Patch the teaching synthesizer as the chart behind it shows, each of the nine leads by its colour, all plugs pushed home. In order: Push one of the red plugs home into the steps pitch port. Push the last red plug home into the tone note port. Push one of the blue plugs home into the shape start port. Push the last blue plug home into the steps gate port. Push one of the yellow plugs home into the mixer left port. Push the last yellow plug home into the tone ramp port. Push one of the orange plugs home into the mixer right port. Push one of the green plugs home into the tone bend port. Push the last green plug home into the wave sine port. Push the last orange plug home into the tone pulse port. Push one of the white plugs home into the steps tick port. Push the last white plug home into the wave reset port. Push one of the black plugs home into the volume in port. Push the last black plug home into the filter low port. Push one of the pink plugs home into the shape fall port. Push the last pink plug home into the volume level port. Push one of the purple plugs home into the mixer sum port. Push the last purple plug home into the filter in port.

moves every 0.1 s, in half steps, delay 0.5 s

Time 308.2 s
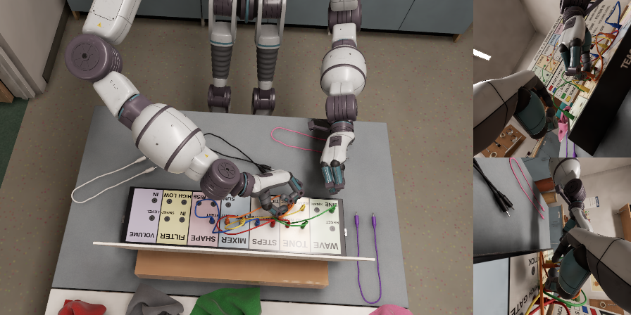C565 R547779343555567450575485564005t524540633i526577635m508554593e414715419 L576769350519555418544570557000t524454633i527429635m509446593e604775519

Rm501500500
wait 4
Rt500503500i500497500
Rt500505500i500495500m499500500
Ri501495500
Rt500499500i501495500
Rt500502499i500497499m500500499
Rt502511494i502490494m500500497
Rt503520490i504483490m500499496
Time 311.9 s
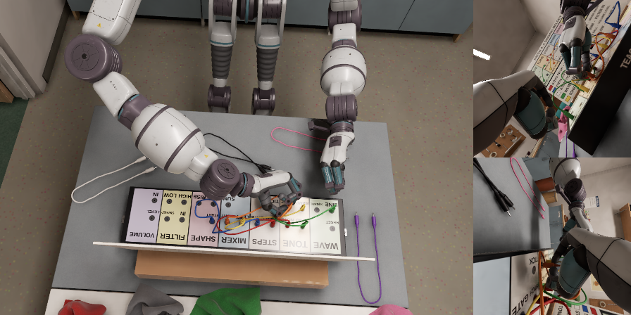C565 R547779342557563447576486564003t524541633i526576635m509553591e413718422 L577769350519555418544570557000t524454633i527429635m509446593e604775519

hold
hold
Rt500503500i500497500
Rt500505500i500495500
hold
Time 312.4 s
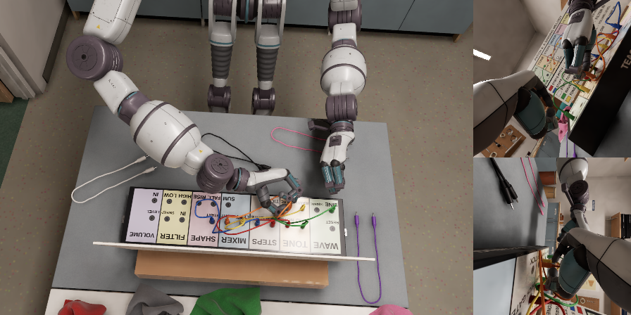C565 R547777343561552440575486564005t524541633i526577635m508555593e411725427 L576769350519555418544570557000t524454633i527429635m509446593e604775519

Rt500504500i500495500
Rt500498500i500495500
Ri500495500
Rt501506497i501495497m500500499
Rt502514493i502490493m500500496
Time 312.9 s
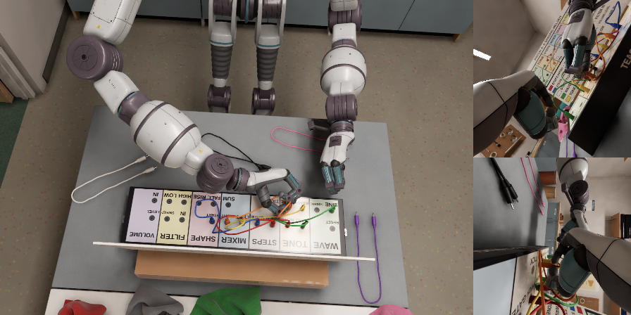C565 R547777343561552440575486564000t524544633i527573635m508554593e411725427 L576769350519555418544570557000t524454633i527429635m509446593e604775519

Rt503521489i503484489
Rm500500496
Ri503484490m500500496
Rt504522487i502481488m500500496
Ri503481488m500500496
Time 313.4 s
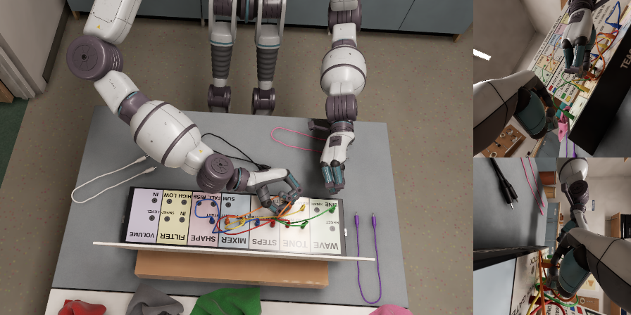C565 R547777343561552440575486564000t524544633i527568635m508554592e411725427 L577769350519555418544570557000t524454633i527429635m509446593e604775519

Rm500500496
Rm500500496
hold
Rm500501497
hold
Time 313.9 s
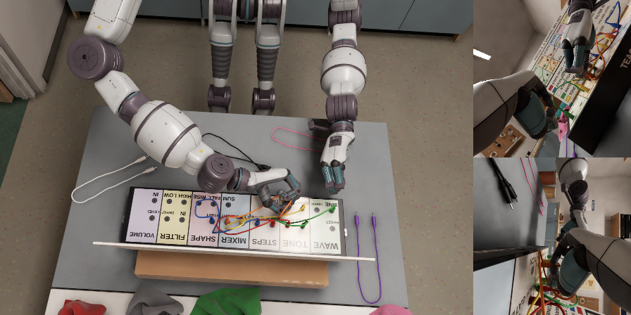C565 R547777343561552440575486564000t522547633i528568635m508554585e411725427 L577769350519555419544570557000t524454633i527429635m509446593e604775519

hold
R498502499
R498506499
R498510499
R497516497
R497522497
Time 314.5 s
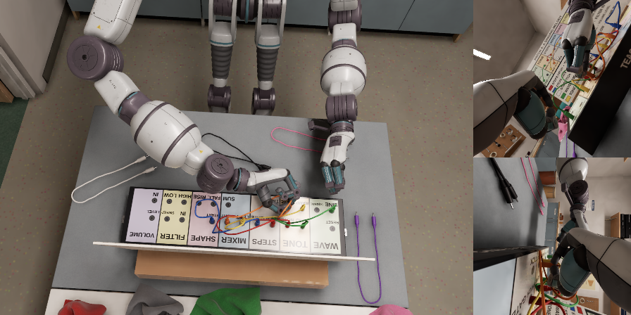C565 R547777343561552440575486564000t522547633i528568634m509555579e411725427 L577769350519555419544570557000t524454633i527429635m509446593e604775519

R495526496
R495528496
R495524496
R495526496
hold
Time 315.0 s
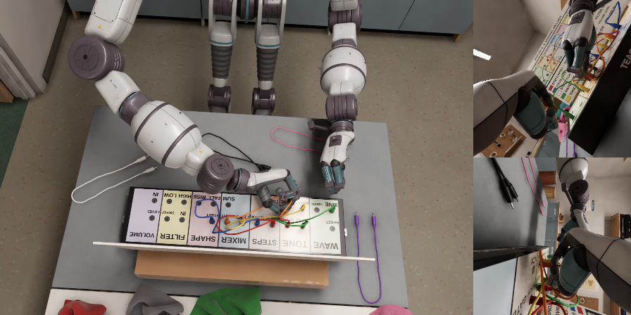C565 R547778343561552440575485564000t522548633i528568634m509555579e412725427 L577769350519555418544570557000t524454633i527429635m509446593e604774519

hold
hold
R497514497t506520488i504481489
R500504500t505514492i503487493m500500503
R500504500500500500500t503501497i500500498m500498508
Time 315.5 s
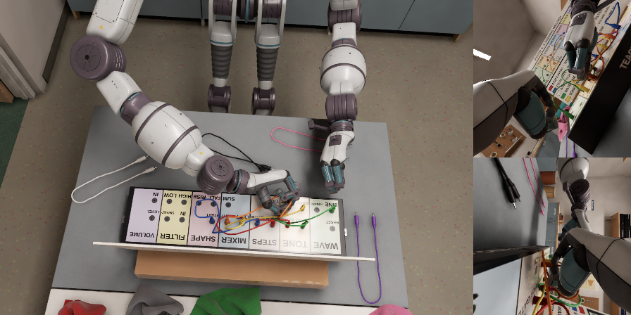C565 R547779343561552440575485564000t521548633i528568634m509555579e413726428 L577769351519555419544570557000t524454633i527429635m509446593e604774519

R499502502t503493501i499509501m500499509
R492494506t503491501i499510502
R488482514t502492501i499509502m500500503
R484468518t500496500i499503500m500500505
R479460521t500499500
R476454521t500501500i500499500
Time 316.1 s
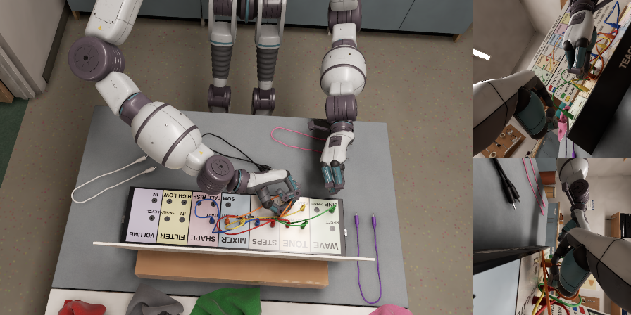C565 R547779343561553441575485564000t522547633i528568634m509555583e412726427 L576769350519555419544569557000t524454633i527429635m509446593e604775519

R472456523503498503500t500501500
R463468524508498507500
R455478521511498509500
R446496519515496513500
R440506519518496516500
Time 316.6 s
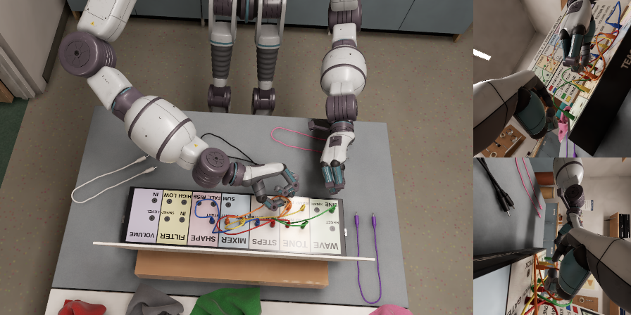C565 R543773346561552440576485564008t524538633i526578635m509554592e406722428 L576769350519555418544570557000t524454633i527429635m509446593e604775519

R436510521521500518500
R435514523523504520500
R436514524523506520500
R435516525523510520500e469440502
R432516528525514520500
